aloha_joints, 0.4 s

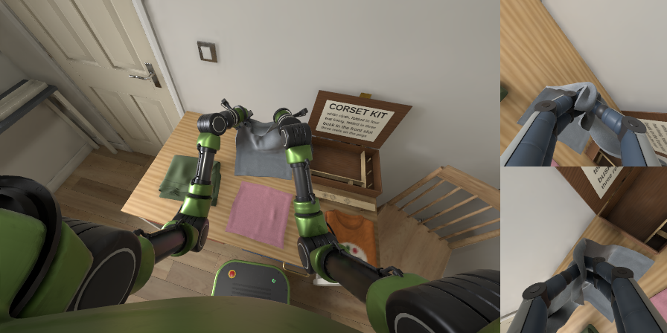R joints -20 16 108 -1 -52 155, 684 -49 1084, 61 -9 -79, -67 -58 -46, 0, tips 0 -11 145, 12 4 147, -12 4 147. L joints -3 15 106 36 -57 122, 699 124 1065, 61 -9 -79, 48 -75 46, 0, tips 0 12 144, 12 -1 145, -12 -3 147. Torso joints 678. Base. Head 8 58. Camera 103 10 1669, 52 7 -85, 14 -99 0
[-0.057, 0.259, 1.850, 0.635, -1.003, 2.122, 0.00, 0.000, 0.012, 0.144, 0.012, -0.001, 0.145, -0.012, -0.003, 0.147, -0.344, 0.274, 1.890, -0.020, -0.903, 2.712, 0.00, 0.000, -0.011, 0.145, 0.012, 0.004, 0.147, -0.012, 0.004, 0.147, 0.678, 0.000, 0.000, 0.000, 0.141, 1.011]

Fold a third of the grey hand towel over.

[-0.061, 0.320, 1.687, 0.661, -0.944, 2.071, 0.00, 0.000, -0.011, 0.132, 0.012, 0.014, 0.136, -0.012, 0.019, 0.136, -0.312, 0.327, 1.734, 0.025, -0.822, 2.685, 0.00, 0.000, 0.014, 0.131, 0.012, -0.017, 0.135, -0.012, -0.016, 0.135, 0.678, 0.000, 0.000, 0.000, 0.138, 1.011]
